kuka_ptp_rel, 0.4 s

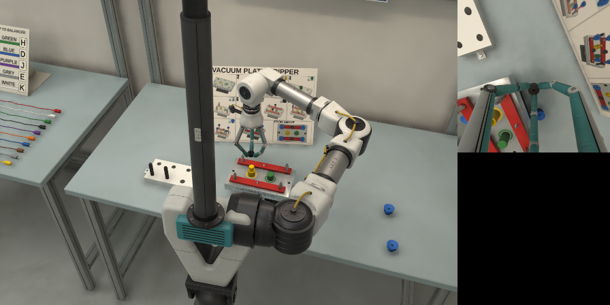R joints 94 25 -86 85 -90 94 -67, 556 -12 84, 0 0 -100, 61 -79 0, 19, tips 0 -15 198, 13 9 199, -13 9 198. Torso joints 307. Base. Camera -662 -225 1246, 71 17 -68, 22 -98 -2

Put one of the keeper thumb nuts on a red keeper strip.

PTP_REL {A1 3.07, A2 4.82, A3 2.87, A4 6.56, A5 3.71, A6 4.54, A7 -14.20}
GRIP(3.8)
